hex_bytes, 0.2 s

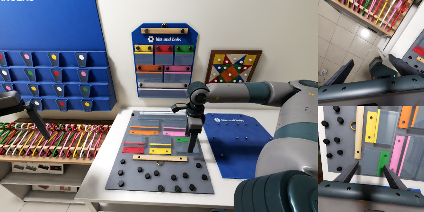R 143 475 420, 0 100 0, 7 0 100, 91. L -446 326 274, 0 100 0, 82 0 57, 128. Base. Head -35 33. Camera 1344, 0 55 84, 100 0 0

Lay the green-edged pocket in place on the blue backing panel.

7A781488C81F7E18004A0800800800800800800000800800800800800
